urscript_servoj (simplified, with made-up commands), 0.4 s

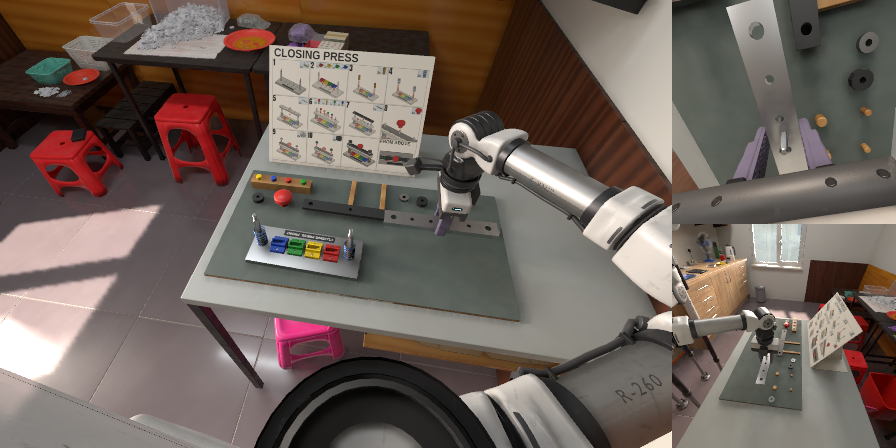R joints 61 96 -95 107 -86 83 -53, 721 -70 881, 0 0 -100, 99 14 0, 35. Torso joints 629. Base. Camera 243 22 1414, 60 18 -78, 29 -96 0
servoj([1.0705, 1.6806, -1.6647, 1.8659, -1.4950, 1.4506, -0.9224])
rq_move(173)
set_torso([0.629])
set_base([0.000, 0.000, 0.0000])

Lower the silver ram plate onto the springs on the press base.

servoj([0.9728, 1.7449, -1.5902, 2.0015, -1.4215, 1.4829, -0.6791])
rq_move(200)
set_base([0.000, 0.000, -0.0001])
